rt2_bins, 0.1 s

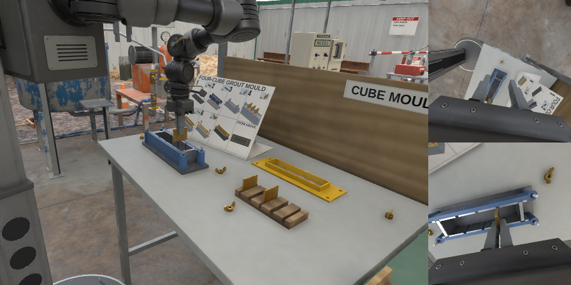R 415 -156 938, 0 0 -100, -28 -96 0, 5. L 446 180 1234, 0 0 -100, 100 -8 0, 40. Base. Camera -309 -849 1277, 75 56 -36, 61 -79 4

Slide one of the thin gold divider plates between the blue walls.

0 128 128 124 128 128 128 254 128 128 128 128 128 128 162 128 128 128
